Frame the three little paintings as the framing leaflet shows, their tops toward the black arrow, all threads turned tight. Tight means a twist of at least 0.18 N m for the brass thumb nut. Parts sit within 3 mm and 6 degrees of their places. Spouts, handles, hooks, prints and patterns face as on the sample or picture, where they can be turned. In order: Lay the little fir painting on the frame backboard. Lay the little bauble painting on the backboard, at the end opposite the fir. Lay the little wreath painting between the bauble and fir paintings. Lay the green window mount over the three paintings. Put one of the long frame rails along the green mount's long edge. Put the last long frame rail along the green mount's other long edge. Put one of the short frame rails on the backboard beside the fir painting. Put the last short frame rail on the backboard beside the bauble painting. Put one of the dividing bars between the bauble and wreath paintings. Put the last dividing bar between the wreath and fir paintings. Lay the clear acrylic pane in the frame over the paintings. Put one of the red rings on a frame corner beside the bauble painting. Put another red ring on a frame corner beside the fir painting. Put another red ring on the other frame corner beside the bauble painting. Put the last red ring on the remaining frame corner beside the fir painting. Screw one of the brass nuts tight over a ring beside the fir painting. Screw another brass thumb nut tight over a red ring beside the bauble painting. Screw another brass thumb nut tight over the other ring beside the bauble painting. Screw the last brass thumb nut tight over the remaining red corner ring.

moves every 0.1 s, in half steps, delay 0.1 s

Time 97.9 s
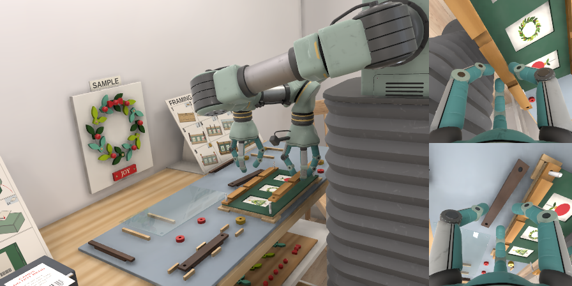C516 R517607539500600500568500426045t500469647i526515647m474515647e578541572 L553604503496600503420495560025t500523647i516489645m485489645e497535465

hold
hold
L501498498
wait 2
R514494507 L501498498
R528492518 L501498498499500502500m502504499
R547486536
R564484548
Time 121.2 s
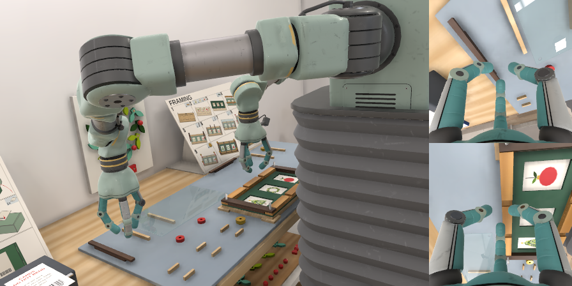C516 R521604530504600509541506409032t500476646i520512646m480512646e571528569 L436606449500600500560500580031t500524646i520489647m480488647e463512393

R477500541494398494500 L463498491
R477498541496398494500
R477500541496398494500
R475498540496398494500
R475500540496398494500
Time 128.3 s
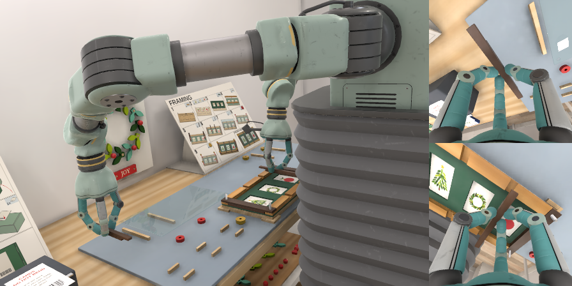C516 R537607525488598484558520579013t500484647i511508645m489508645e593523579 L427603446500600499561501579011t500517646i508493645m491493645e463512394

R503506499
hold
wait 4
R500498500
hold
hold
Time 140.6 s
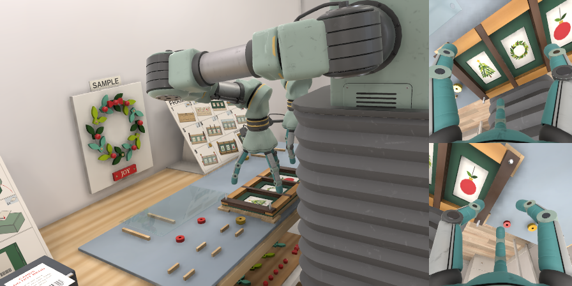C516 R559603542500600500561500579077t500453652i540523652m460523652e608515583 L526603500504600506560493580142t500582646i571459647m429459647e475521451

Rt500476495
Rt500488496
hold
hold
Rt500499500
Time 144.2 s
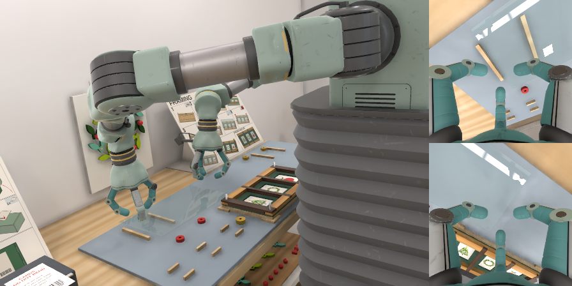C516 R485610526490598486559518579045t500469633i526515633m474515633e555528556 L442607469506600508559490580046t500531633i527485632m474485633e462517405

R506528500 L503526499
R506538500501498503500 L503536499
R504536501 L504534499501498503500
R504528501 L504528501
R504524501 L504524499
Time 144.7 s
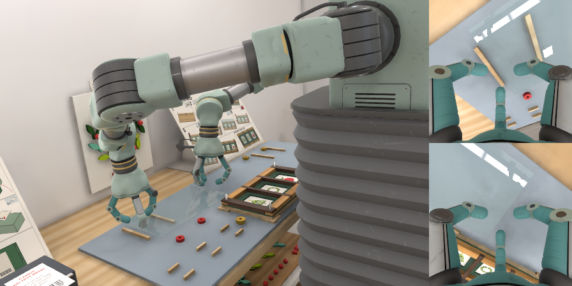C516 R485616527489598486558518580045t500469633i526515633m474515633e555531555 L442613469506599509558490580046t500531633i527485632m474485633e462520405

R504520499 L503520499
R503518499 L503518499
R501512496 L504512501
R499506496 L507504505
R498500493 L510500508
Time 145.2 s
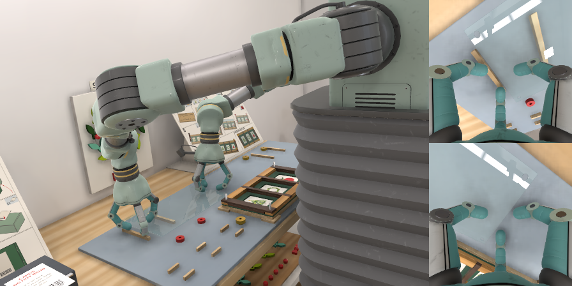C516 R485620526489598486558518580045t500469633i526515633m474515633e555535553 L442617469505599509558490581046t500531633i527485632m474485633e463523406

R498498493 L510498508
R497498490 L510498508
R497498490 L510498508
Rm499499500
Lm499501500
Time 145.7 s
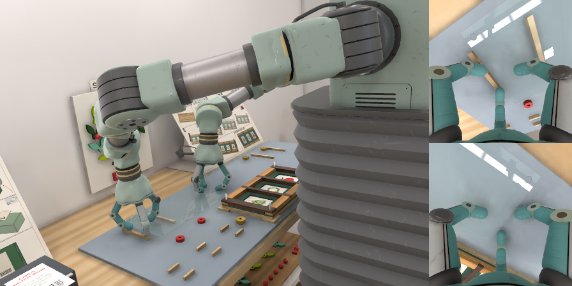C516 R484620525489598486558518580047t500469633i526518633m474518633e554535552 L443618470505600509558490581047t500531633i527483633m474483633e463524407

Ri501497500m499497500 Lm499502500
Ri501496500m499496500 Li500503500m499503500
hold
Ri501495500m499495500 Li501504500
L507498505m499504500
R498496493i501494500m499494500 L508498507i501505500
R499492491 L508492507
R499484491i501494499m499494500 L508484507i501505500m499505500
R499470491500500500500 L508472507501502498500i501506500
R498452493i501493499 L510458508503502497500
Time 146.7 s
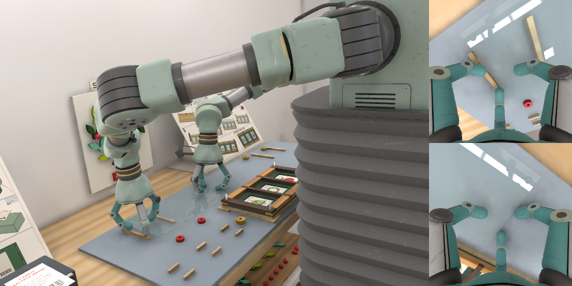C516 R484620525489598486558517580047t500469633i526517633m473517633e553535552 L443617470505600508558490581047t500531633i527482633m473483633e463523407

R499434491503500499500m499493499 L510446508i501507499m499506499
R499420491503500497500i501493499 L510436508506500496500m498506499
R517422493 L526438509506500496500m498507499
R546440497501498496500m499492499 L556452515i501508499
R580464502501498498500i501492499 L590470521503502497500
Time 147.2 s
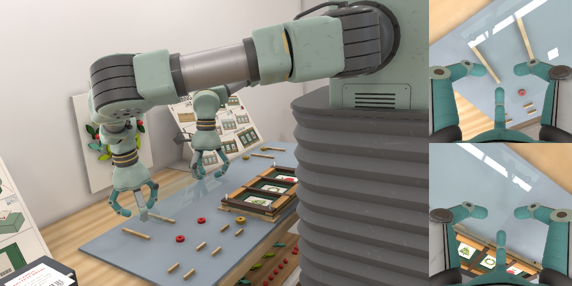C516 R485608526491599489559514579047t500469633i527517633m473517633e553527554 L444607470507599511558487581047t500531633i527483633m473483633e462518404

R606482507i501492498 L613484527m498507499e499486510
R619490510m500492498 L627490530i501509498m498508499
R625494512m500491498 L634494530
R626496510497500501500 L636494529
R622496509i501491498 L636496529501502498500m498508499
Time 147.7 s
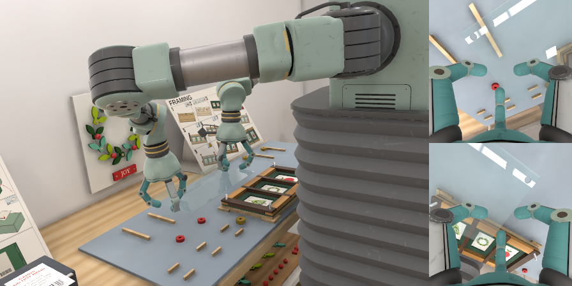C516 R507605529492599490559513580047t500469633i527517632m473516633e567522567 L465605474507599511558487580047t500531633i527483633m473483633e462515403

R622496509 L634498528i501509498
R622496509 L636498531
R621496511 L636496531i502510499m498509499
R621496511m500491498 L636496531
R621496511i501491499 L634496530
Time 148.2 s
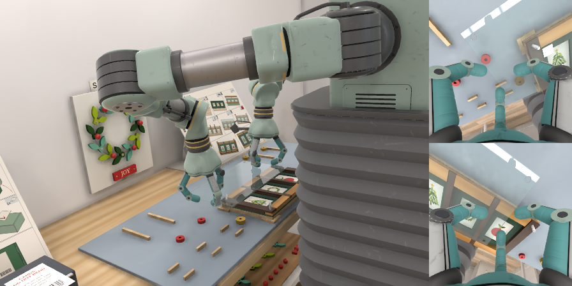C516 R532606533492599489559513579047t500469633i527517632m473517633e587521578 L490606478508599510558487580047t500531633i527483632m473483633e462517411

R620496508499500502500i501490499m500490498 L632496527503502499500
R604498505e588494516 L618498526
R580504502 L594504522i502510498m498509499
R547506498 L564506518
R522504493i500490498 Li502511498m498510499
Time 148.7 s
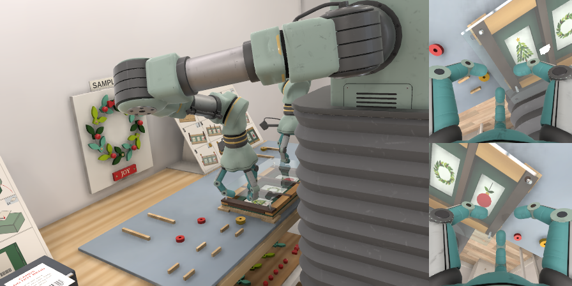C516 R554606537492599489560513579047t500469633i527516633m473516633e608520583 L512607481508599510558487580047t500531633i527484633m473484633e465522424

Rm499490497
L510496508
Rm499489497
R493494489 Lm498510499
Ri500489498 L507494509
R485494495501498503500 L502496513504502501500
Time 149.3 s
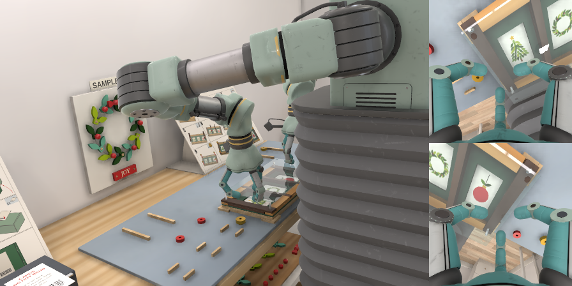C516 R556607537492599489560513579047t500469633i527516633m473516632e611520583 L514608481508599510558487580046t500531633i527484633m474484633e465524427

R478494496 L494498517506502502500
R476494496502498505500 L492498516
Rm500489498 L497496514506502502500m497510499
Li501511498
hold
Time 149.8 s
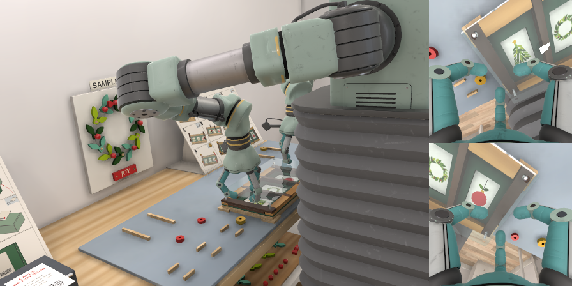C516 R554607538491599491560513579046t500469633i527516633m473516632e610520583 L512608482507599511559487580046t500531633i527484633m474484633e465524426

Lm497511498
hold
R491496488
R491498490 L507494511i502511497
R491500490m501489498 L507496511
R491502488 L507500511504500501500
R492504487 L507504511i502511498
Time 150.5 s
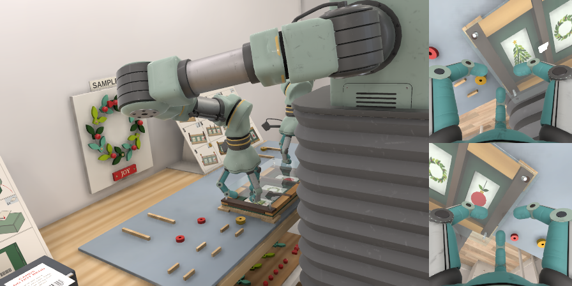C516 R554608538491599491560513579046t500469633i527516633m473516633e610520583 L512608482507599511559487580046t500531633i527485632m473485632e465524426

R492506487m501489497 L507506511
R492504487 L507504511m497510499
R491502488
hold
Li502511499m498509499
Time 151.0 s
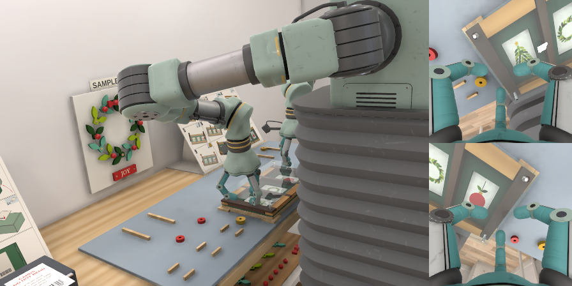C516 R554610538491599491560513579046t500469633i527516633m473516633e610522583 L512610482506599512558487580046t500531633i527485632m473485632e466525426

hold
hold
R491488488 L509490510
R491484488 L509486510i502510498
R491480488 L509482510
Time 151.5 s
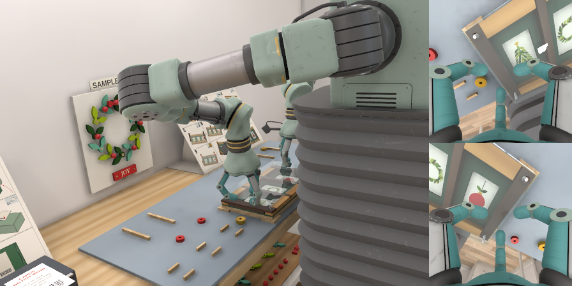C516 R554610538491599491560513579046t500469633i527516633m473516633e610522583 L512610482506599512558487580046t500531633i527485633m473485633e466525426

R491480488 L507480509
Rm501489496
R492488487 L507488511
hold
hold
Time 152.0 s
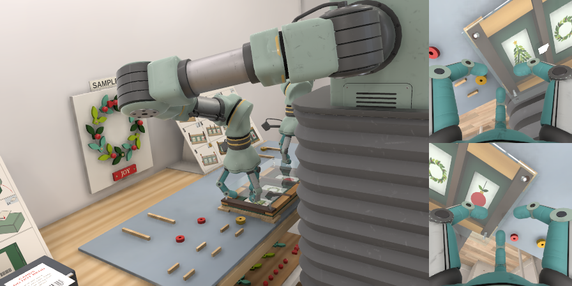C516 R554608539491599491560513579046t500469633i527515633m473516632e610520583 L512608482506599512558487580046t500531633i527485633m473485632e465524426

Li501510498
hold
L507494511503502499500
R492496487 L507496511
R492498487 L507500511
R492502487 L507502511
R492506487i500491498 L507506511
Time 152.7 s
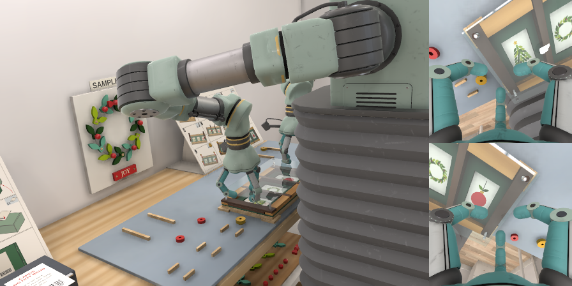C516 R554608538491599491560513579046t500469633i527515633m473516632e610520583 L512608482507599511558487580046t500531633i527485633m473485632e465524426

R492506487 L507506511m498508499
R494506487
Rm501489498 L509500510
hold
hold
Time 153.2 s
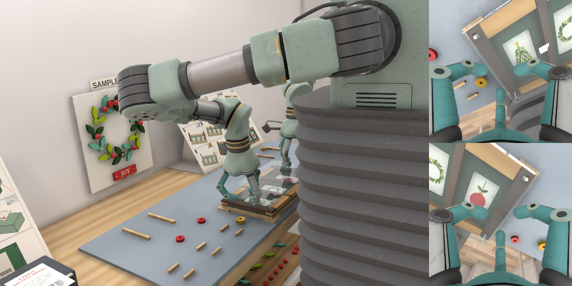C516 R554610538491599491560513579046t500469633i527515633m473515632e610522583 L512610482507599511558487580047t500531633i527485632m473485633e465525426

R491494488
Ri499491498
hold
R491488488 L509490510i501510499m499509499
R491484488 L509486510
R491480488 L507480509
R491480488 L507480509
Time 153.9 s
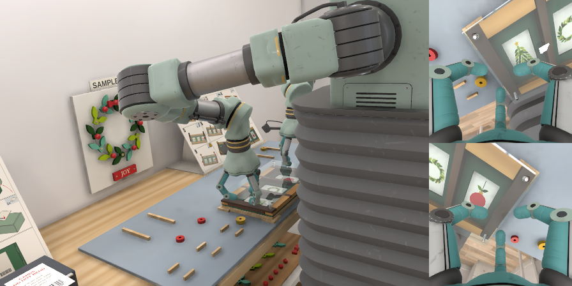C516 R554609538491599491560513579046t500469633i527516633m473516633e610522583 L512609483506599512558487580047t500531633i527485633m473484633e465525426

hold
Rm501489497
hold
Ri499491497 L507492511m499508499
Li500510498
hold
R492496487 L509496510
R494500487 L509500510i500510497m499509498
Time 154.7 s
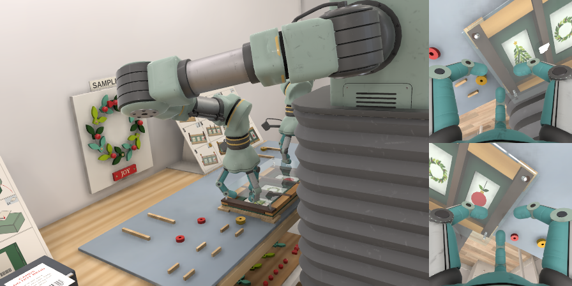C516 R554608538491599491560513579046t500469633i527515632m473515633e610520583 L512608483506599512558487580047t500531633i527484633m473484633e465524426

R494504487i498491498 L509504510503504499500
R494508487 L507506511
R491508488 L507506511
hold
R491498488
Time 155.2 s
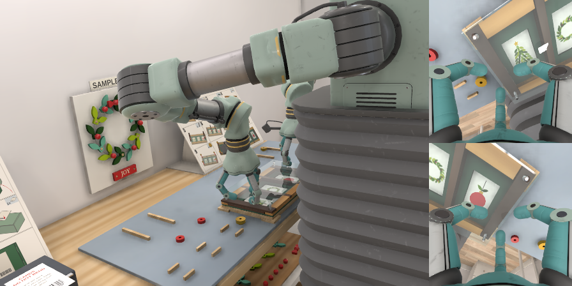C516 R554610538491599491560513579046t500469633i527516633m473516633e610522583 L512609483507599511559487580047t500531633i527484632m473485633e465525426

hold
hold
R491490488 L509490510
R491488488 L507486509
R491486488i498491497 L507486511i500510498
R491490488
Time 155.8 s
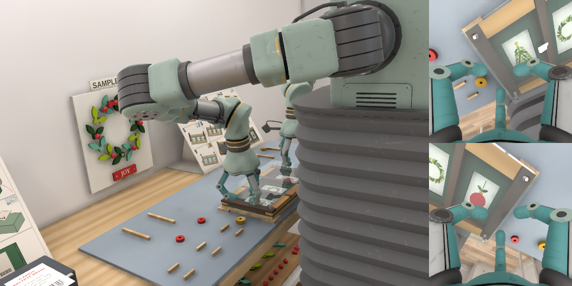C516 R554609538491599491560513579046t500469633i527516633m473516633e610522583 L512609483507599511559487580047t500531633i527484632m473484633e465525426

R491492488
R492494487 L507494509
L508494507
R495494485 L510494508
R496494488 L512494508
L511494510
R493494491 L511494512
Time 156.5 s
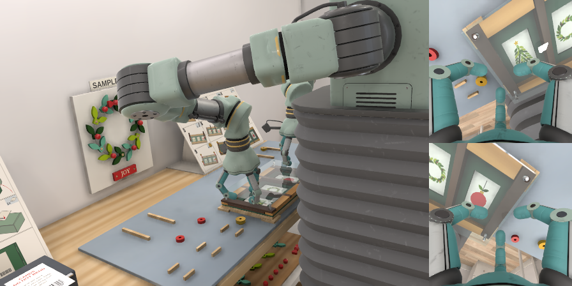C516 R554609538491599491560513579046t500469633i527516633m473516633e610522583 L512609482507599511559487580047t500531633i527484632m473484633e465525426

L508496513
R489494490 L506496513i500510499
L505496510
R489498488 L506496508m500509498
R492500487 L507500509
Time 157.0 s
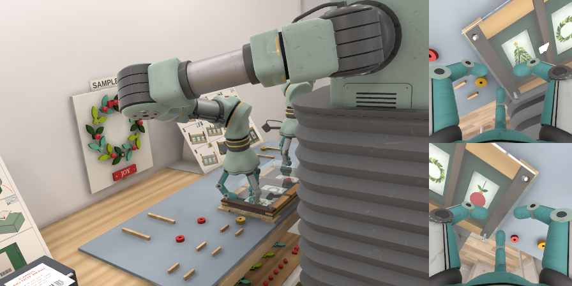C516 R554609538491599491560513579046t500469633i527516633m473516633e610521583 L512609483507599511559487580047t500531633i527484633m473484633e465525426

hold
Li500511498
R491496488
hold
L509494510
hold
R491498488 L509498510
